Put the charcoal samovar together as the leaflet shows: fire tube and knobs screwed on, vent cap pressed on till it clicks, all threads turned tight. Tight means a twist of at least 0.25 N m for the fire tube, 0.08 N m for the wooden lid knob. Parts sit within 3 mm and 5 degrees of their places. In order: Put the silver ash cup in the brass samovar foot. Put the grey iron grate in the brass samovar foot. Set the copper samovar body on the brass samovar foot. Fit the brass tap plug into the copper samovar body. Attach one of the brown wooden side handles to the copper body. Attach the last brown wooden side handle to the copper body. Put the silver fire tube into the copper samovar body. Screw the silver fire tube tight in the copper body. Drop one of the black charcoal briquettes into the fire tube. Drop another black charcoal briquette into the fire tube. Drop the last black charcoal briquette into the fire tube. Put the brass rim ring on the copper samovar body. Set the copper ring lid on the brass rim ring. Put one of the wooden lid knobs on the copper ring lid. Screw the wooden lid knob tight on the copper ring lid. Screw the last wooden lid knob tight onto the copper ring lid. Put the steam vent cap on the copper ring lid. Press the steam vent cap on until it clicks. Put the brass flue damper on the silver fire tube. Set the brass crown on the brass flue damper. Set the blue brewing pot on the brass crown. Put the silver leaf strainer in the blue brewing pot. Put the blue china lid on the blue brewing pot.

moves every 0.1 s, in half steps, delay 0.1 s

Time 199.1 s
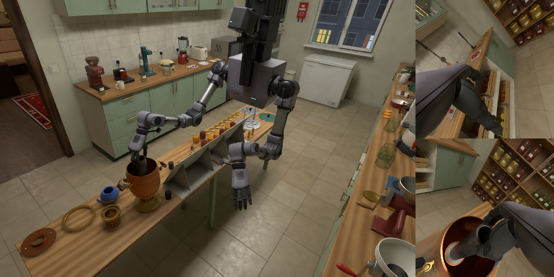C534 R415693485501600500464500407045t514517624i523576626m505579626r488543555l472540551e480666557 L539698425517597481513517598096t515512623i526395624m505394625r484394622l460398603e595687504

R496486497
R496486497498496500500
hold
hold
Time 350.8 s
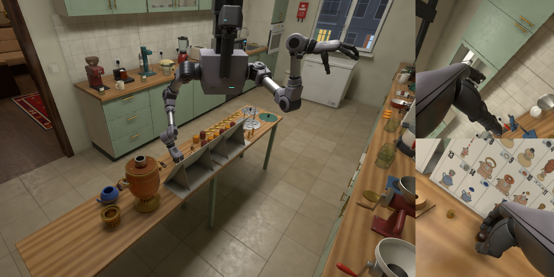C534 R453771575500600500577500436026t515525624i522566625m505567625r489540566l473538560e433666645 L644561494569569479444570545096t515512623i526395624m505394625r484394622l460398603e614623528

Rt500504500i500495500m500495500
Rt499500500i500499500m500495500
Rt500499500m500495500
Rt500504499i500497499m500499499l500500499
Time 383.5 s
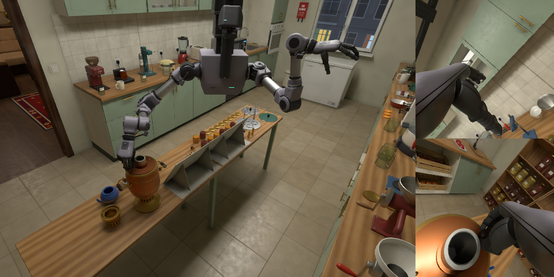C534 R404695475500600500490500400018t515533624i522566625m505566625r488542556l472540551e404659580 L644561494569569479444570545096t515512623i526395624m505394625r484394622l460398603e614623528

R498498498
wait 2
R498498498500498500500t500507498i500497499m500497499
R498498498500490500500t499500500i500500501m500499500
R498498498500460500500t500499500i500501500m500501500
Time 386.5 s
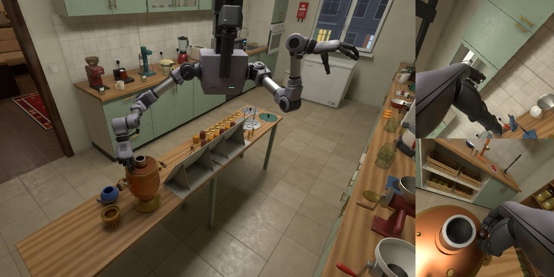C534 R403696475499600501552501414023t515530624i523570625m505567624r489540560l473538555e401652574 L644561494569569479444570545096t515512623i526395624m505394625r484394622l460398603e614623528

R500498500500408498500t500499501i500501500m500500501r500500506l500500505
R498498500500406498500t500502501i500502501m500500501
R500498498500412498500m500502501
R504498499502446500500t501500500i500500501m500499500
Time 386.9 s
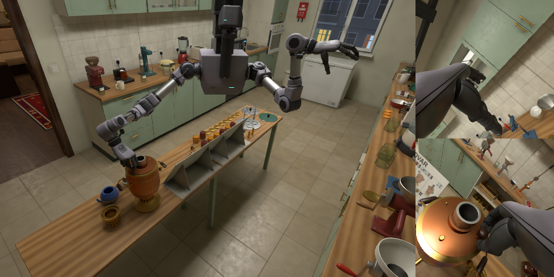C534 R402695474500600499594499466025t515530624i523572626m505568625r489540566l473538559e411651553 L644561494569569479444570545096t515512623i526395624m505394625r484394622l460398603e614623528

R504500501502488500500t501505498i500496499m500496499r500500499l500500499
R499502504502536502500t501510497i499493498m500494498r500500497l500500497
R498502502502576502500t501514496i499492498m500493498
R502502502502590500500t501510497i500495499r500500497l500500497
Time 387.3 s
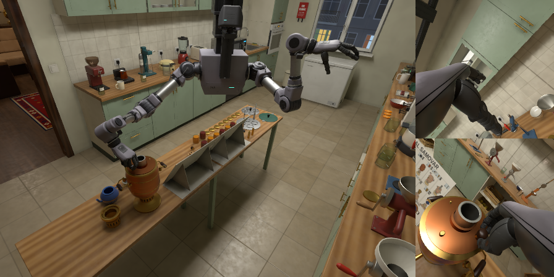C534 R402695474499600500585501447019t515533623i522568625m505565624r489540564l473538557e407652560 L644561494569569479444569545096t515512623i526395624m505394625r484394622l460398603e614623528

R502500502500592498500t502510497i500495499m500494498r500500497l500500498
R504502501498592498500l500500498
R504502499496594499500t502511497r500500497l500500498
R504500499496594499500t501511497l500501498
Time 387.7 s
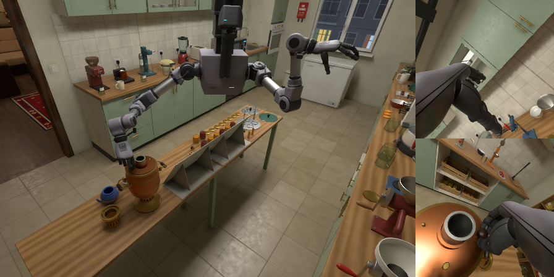C534 R403695475499600501532501405018t515533623i522568625m505564624r489540560l473538555e400652578 L644561494569569479444569545096t515512623i526395624m505394625r484394622l460398603e614623528

R504500499498586500500t501508498i500496499m500496499
R505500497498552500500t500503500i500499500m500499500r500500501l500500501
R503500496498514500500t500499500i500501500m500501500
R500500500500464500500
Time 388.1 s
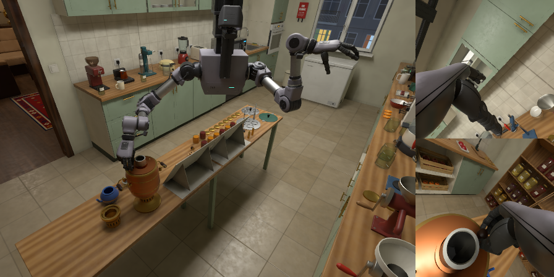C534 R403695474500600500494500400020t514532624i522568625m505565625r489540560l473538554e403658580 L644561494569569479444570545096t515512623i526395624m505394625r484394622l460398603e614623528

R498502502500426500500i500502500m500501500
R496500499500412500500t501499500m500501500
R498498500500408500500i500501500
R498498500500406500500t500499500
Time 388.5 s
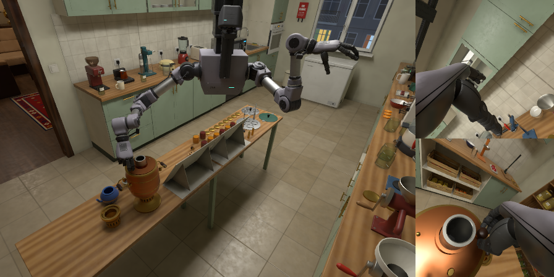C534 R403696475499600501552501415023t515531624i523571625m505567625r489540560l473538555e400652574 L644561494569569479444570545096t515512623i526395624m505394625r484394622l460398603e614623528

R498498500500408500500i500502500m500501500r500500506l500500505
R498500498500406498500t500499500i500501500
R500500498500414498500t500504499i500498500m500498499r500500504l500500503
R504498501500448500500t501509498i500495500m500495499r500501498l500500498
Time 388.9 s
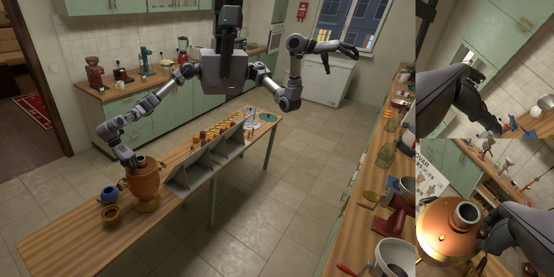C534 R403695474501600499594499467024t515531624i523572625m505568625r489540566l473538559e411651553 L644561494569569479444570545096t515512623i526395624m505394625r484394622l460398603e614623528

R502498502502490502500t501512497i499493499m500493498r500500497
R497502504504538503500t501509498i500496499m500496499r500500497
R498502502502574500500t501509497i500496499m500494498r500500497l500500498
R500502502500590500500t501509497l500500498
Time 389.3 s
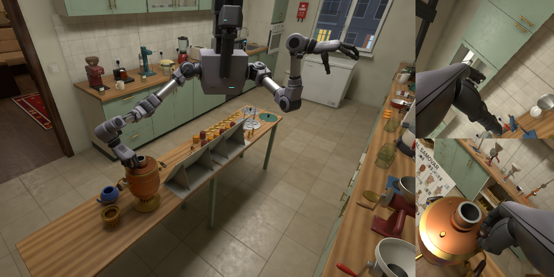C534 R403695474500600500585500448018t515534623i522569625m505566624r489540562l473538556e407652560 L644561494569569479444570545096t515512623i526395624m505394625r484394622l460398603e614623528

R502502502500594500500t501510497i500495499r500500497l500500498
R504502501500592500500r500501497l500500498
R504502499498592500500l500501498
R504502499496594499500r500501497l500501498
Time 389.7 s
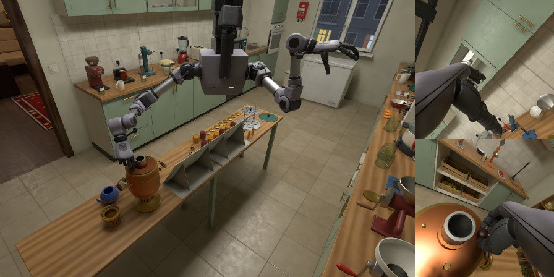C534 R403695475499600501532501405018t515534623i522568625m505565624r488541558l473538554e400652577 L644561494569569479444569545096t515512623i526395624m505394625r484394622l460398603e614623528

R504500499496588499500
R502500498498556500500r500501498l500501498
hold
hold
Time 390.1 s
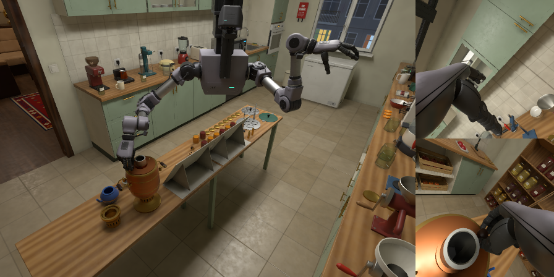C534 R403695475500600500491500400018t515533623i522568625m505565624r488542556l472539551e404658580 L644561494569569479444570545096t515512623i526395624m505394625r484394622l460398603e614623528

hold
Rt501508498i500497500m500496499l500501500
R498500498500492500500t500503499i500499500m500499500l500501500
R498502498500460500500t500499500i500501500m500501500l500499500
R498502500500426500500l500499500
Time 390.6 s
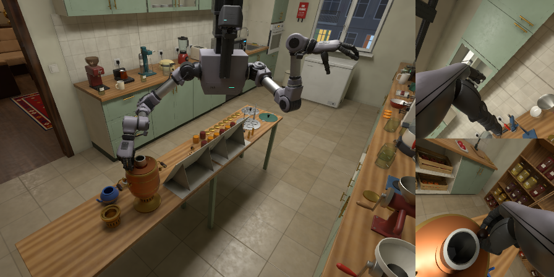C534 R403695475500600500497500400019t515532624i522568625m505565624r488543556l472540551e402656580 L644561494569569479444570545096t515512623i526395624m505394625r484394622l460398603e614623528

R498500502500410500500i500501500m500501500
R498500500500410500500t500499500i500501500m500501500
R498498500500408500500m500501500
R500498500500406498500t500499501i500501501m500501501r500497510l501498508
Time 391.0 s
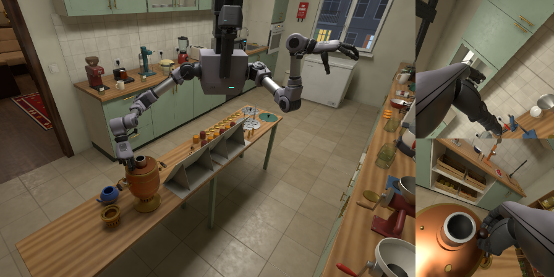C534 R403696475499600501559501419022t515531624i523570625m505567625r488543556l472539551e402652570 L644561494569569479444570545096t515512623i526395624m505394625r484394622l460398603e614623528

R498498500500408498500t500498500i500501500
R500500498500414500500t501504499i500498499m500498499r500499507l500499506
R504500499500448500500t501510497i500495499m500495498r500501499l500501499
R502500502502490500500t501513497i499493499m500493498r500500497l500500497
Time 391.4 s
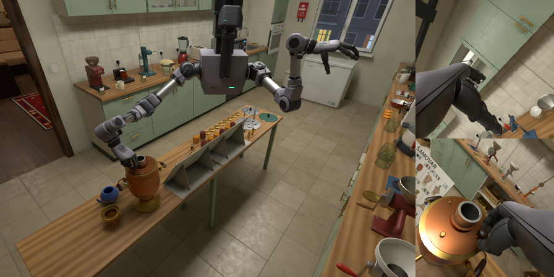C534 R402695474500600499594500467024t515531624i523571625m505568625r489540565l473537558e411651553 L644561494569569479444570545096t515512623i526395624m505394625r484394622l460398603e614623528

R497502504504538503500t501509498i500496500m500496499r500500497
R500502502502574502500t501509498i500496499m500495499r500500497l500500498
R502502502500588500500t501509497i500495499l500500498
R502502502500594498500m500495498r500500497l500500498
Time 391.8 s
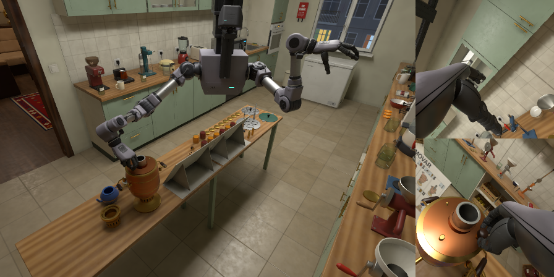C534 R403695474499600500585501448018t515534623i522569625m505566625r489540561l473537555e407652560 L644561494569569479444570545096t515512623i526395624m505394625r484394622l460398603e614623528

R502502500500594500500t501511497i500494499m500494498r500501497l500501498
R504502501498594500500l500501498
R504502499496592499500
R502500498498584500500t501508498i500496499m500496499r500501499
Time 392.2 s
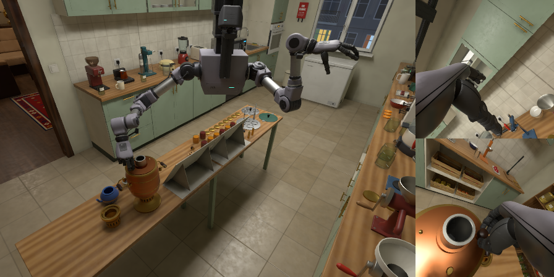C534 R403695475500600501524501403018t515534624i522568625m505565624r488541558l473538553e401654579 L644561494569569479444569545096t515512623i526395624m505394625r484394622l460398603e614623528

R502500498498554500500t501503499i500499500m500499500r500499500
R500502498498512502500t501500500i500501500m500501500r500499501l500500501
R500502500500464502500t501500500
R500502500500428500500t500500499i500502500m500501500
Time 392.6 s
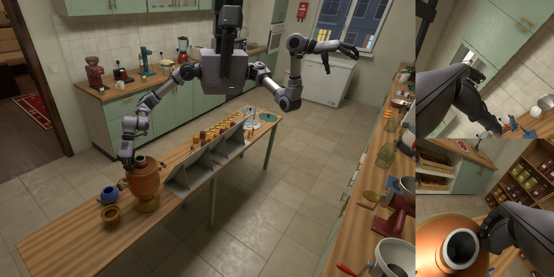C534 R403696475500600500498500400021t515532624i522569625m505566625r488541558l473538553e402656580 L644561494569569479444570545096t515512623i526395624m505394625r484394622l460398603e614623528

R496498499500414500500t500499500m500501500
R496498499500408500500i500502500m500502500
R498498500500406498500t500499500
R498498500500408498500t500499500m500499500r500499508l500499506
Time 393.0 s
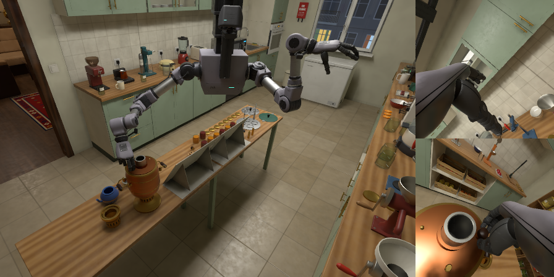C534 R403696475499600500559501419024t515531624i523571625m505568625r488541558l473538553e402652570 L644561494569569479444570545096t515512623i526395624m505394625r484394622l460398603e614623528

R498498498500406500500t500502500m500496500
R502498498500414500500i500499500m500499500r500500506
R504498501502446498500t501507498i500496499m500498499r500501500l500501500
R502500500502488500500t501511497i500494499m500496498r500500497l500500497
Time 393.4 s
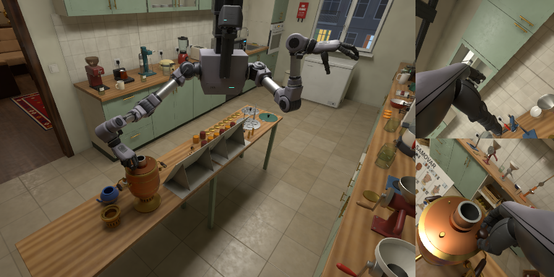C534 R403695474500600499596499471023t515532624i523571625m505567625r489540566l473537559e412651550 L644561493569569479444570545096t515512623i526395624m505394625r484394622l460398603e614623528

R498502502502538502500t501509497m500496498r500500497
R500502502502576500500t501506498i500497500m500497499r500500497l500500498
R501502504502590500500t501506498m500497499r500500497l500500498
R502500502500594500500t501507498i500496499m500496499l500500498
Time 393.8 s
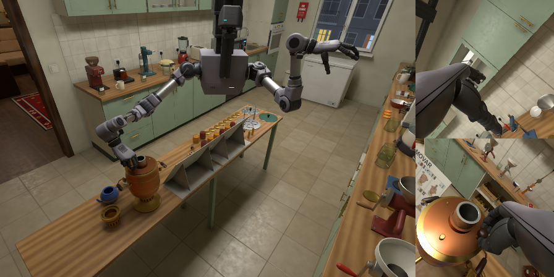C534 R403695474499600500585501448019t515534623i522569625m505567624r489540562l473538556e407652560 L644561494569569479444569545096t515512623i526395624m505394625r484394622l460398603e614623528

R502502500498592500500t501509498i500495499m500495499r500500497l500500498
R504500499498594500500t501510497i500495499l500501498
R504500499498592500500i500495499r500501497l500501498
R503500496496586499500t501508498i500496499m500496499
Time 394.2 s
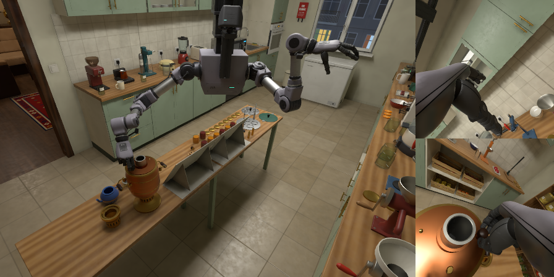C534 R403695475499600501523502403018t515534623i522569625m505566624r489540559l473538553e401654579 L644561494569569479444569545096t515512623i526395624m505394625r484394622l460398603e614623528

R502500498496552499500t501503500i500499500m500499500r500500501l500499500
R500500498498512500500t501500500i500501500m500501500l500499501
R498502498500464500500t501500500i500502500
R498502500500428500500t500500499i500502500m500502500l500500501
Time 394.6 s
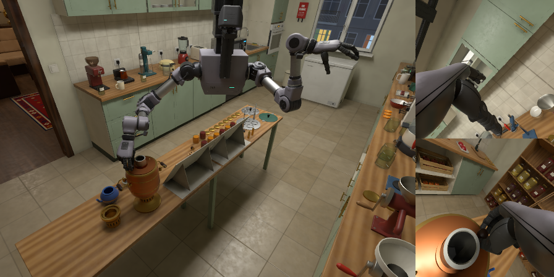C534 R404696475500600500497500400021t515532624i522569625m505566625r489540559l473538553e402656580 L644561494569569479444570545096t515512623i526395624m505394625r484394622l460398603e614623528

R496498499500412502500t500500499i500502500
R496498499500406500500i500501500
R498498500500408498500
R498498500500408500500t500497501m500501500r500500507l500500506
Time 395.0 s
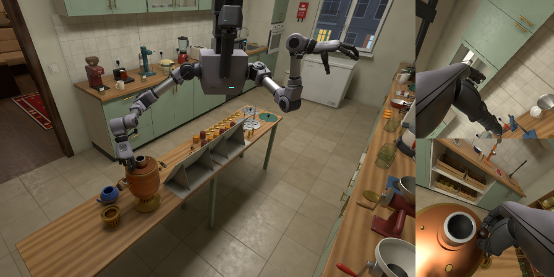C534 R403696475499600501552501415023t515532623i523571625m505568625r489540559l473538554e401652574 L644561494569569479444570545096t515512623i526395624m505394625r484394622l460398603e614623528

R498498500500406500500t500500501i500496500
R502498498500414500500i499493500
R504498499502448500500t500502500i499490500
R500500500502490500500i500501500m500498500
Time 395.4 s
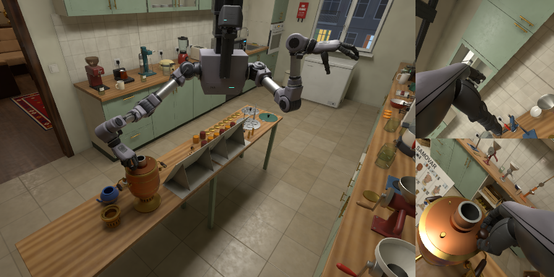C534 R403695474500600498596499471023t515531624i522567625m505569625r489540566l473538559e412651551 L644561493569569479444570545096t515512623i526395624m505394625r484394622l460398603e614623528

R495502503502538500500t501508497i500501499m500496499r500500497l500500498
R497502504502574502500t501514495i500499498m500494498
R502502502502590500500t501511497i500496499r500500497l500500497
R504500501500592500500i500494499m500494499r500500497
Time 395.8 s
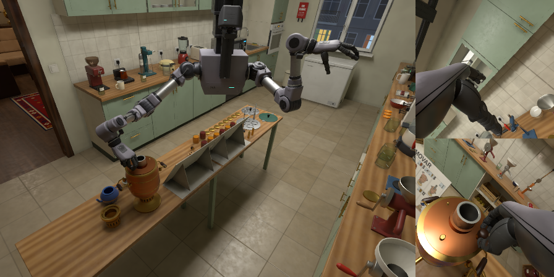C534 R402696475499600500580501440019t515534623i522569625m505567624r489540563l473538558e404652566 L644561494569569479444569545096t515512623i526395624m505394625r484394622l460398603e614623528

R504500501498592500500l500500498
R504500499496592499500r500500497l500500498
R502500498498592500500t501510497i500494499m500494498r500500497l500500498
R503500496498588500500
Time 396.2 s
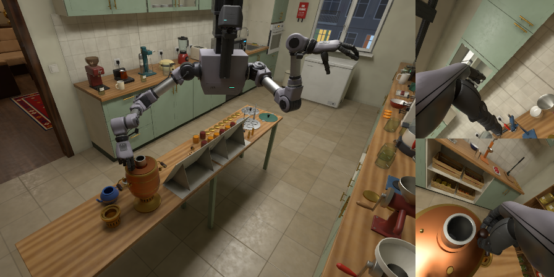C534 R403695475499600501523501403019t515533624i522568625m505566625r489540560l473538555e401654579 L644561494569569479444569545096t515512623i526395624m505394625r484394622l460398603e614623528

R503500496496554499500t501512497r500501497l500501498
hold
R498500498500504502500
Rr500501499l500501498
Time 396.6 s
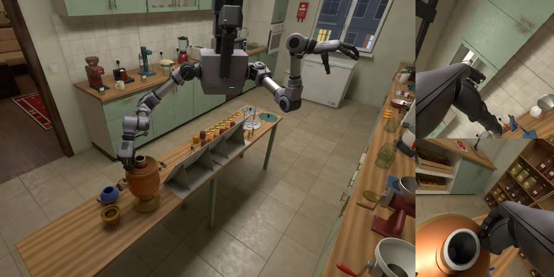C534 R404695475500600500491500400018t515533624i522567625m505565624r488541557l473539553e404659580 L644561494569569479444569545096t515512623i526395624m505394625r484394622l460398603e614623528

hold
R500500500
hold
hold
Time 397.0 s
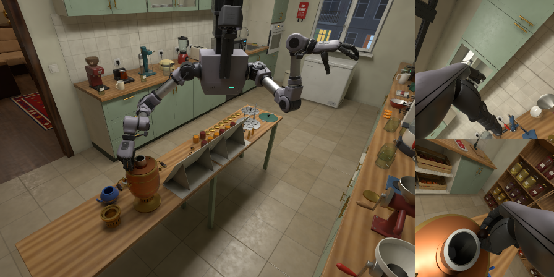C534 R404695475500600500491500400018t515533624i522567625m505566625r488542556l472539551e404659580 L644561494569569479444570545096t515512623i526395624m505394625r484394622l460398603e614623528

hold
R500500500
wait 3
Rt502511496r500501499l500501499
R498500498t501505498i500498499m500498499l500501500
R498500498500492500500t500499500i500501500m500501500r500499500l500499500
R498500500500460500500r500499501l500499501
R498502500500426500500i500501500m500501500
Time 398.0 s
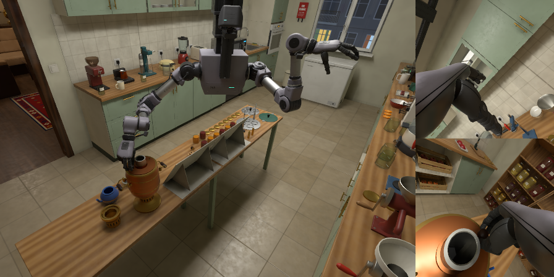C534 R404695475499600500497500400021t515532624i522568625m505567625r488542556l472540551e402656580 L644561494569569479444570545096t515512623i526395624m505394625r484394622l460398603e614623528

R496500499500410498500t500499500i500501500m500501500
R498498500500406498500i500501500m500502500
R498498500500410500500t500498500i500502500m500503500
R500500500500406500500t500500501m500499500r500498510l501498508
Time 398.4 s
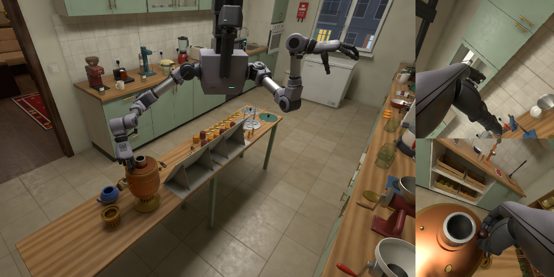C534 R403696475499600500559501419024t515531624i523570625m505569625r488542556l472539552e402652570 L644561494569569479444570545096t515512623i526395624m505394625r484394622l460398603e614623528

R500500500500408498500t500502500m500496500
R500498498500412498500i500501500
R504498501502444498500t501502499i500499500m500501500r500500502
R504498501502488500500t501506498i500497500m500500499r500500498l500501499
